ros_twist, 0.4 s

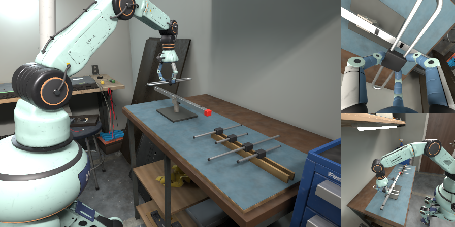R 415 442 168, 2 0 -100, -31 95 -1, 47, tips 0 -38 146, 24 14 146, -25 14 146. Base. Camera 215 -677 396, 17 92 -35, 98 -18 0

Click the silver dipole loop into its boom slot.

twist: {linear: {x: -0.007, y: 0.000, z: -0.004}, angular: {x: 0.00, y: 0.00, z: 0.00}}
gripper: {position: 0.032}
thumb: {thumb_x: 0.000, thumb_y: 0.000, thumb_z: 0.000}
index: {index_x: 0.000, index_y: 0.000, index_z: 0.000}
middle: {middle_x: 0.000, middle_y: 0.000, middle_z: 0.000}
cmd_vel: {linear: {x: 0.000, y: 0.000}, angular: {z: 0.000}}
